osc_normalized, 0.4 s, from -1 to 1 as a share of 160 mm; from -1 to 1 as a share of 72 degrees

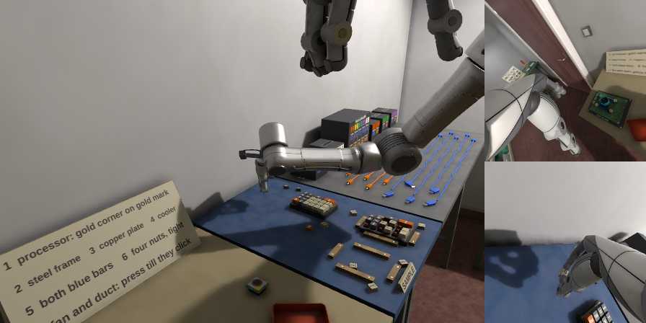R 510 -652 51, 1 -1 -100, -25 -97 0, 3, tips 17 36 123, 19 64 124, 7 47 73, -11 44 65. L 673 47 521, 0 0 -100, -100 0 0, 104, tips 9 10 133, 25 -112 135, 6 -113 135, -11 -113 131. Base. Camera 874 288 542, -28 -89 -36, -95 32 -4

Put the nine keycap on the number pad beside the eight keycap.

[-0.377, 0.405, 0.009, -0.002, 0.003, 0.132, 1.00, 0.000, 0.000, 0.000, 0.000, 0.000, 0.000, 0.000, 0.000, 0.000, 0.000, 0.000, 0.000, 0.000, 0.000, 0.000, 0.000, 0.000, 0.000, -1.00, 0.000, 0.000, 0.000, 0.000, 0.000, 0.000, 0.000, 0.000, 0.000, 0.000, 0.000, 0.000, 0.000, 0.000, 0.000]
